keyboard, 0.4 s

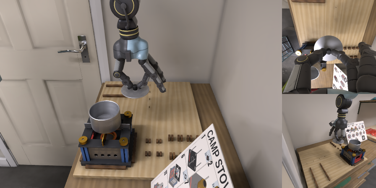R -31 413 644, 6 100 1, 99 -5 -10, 12, tips 0 -19 175, 30 99 175, 0 16 177, -30 99 175. Base. Camera 634, -1 58 81, 100 2 0

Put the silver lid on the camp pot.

> a54 r39 s65 x12
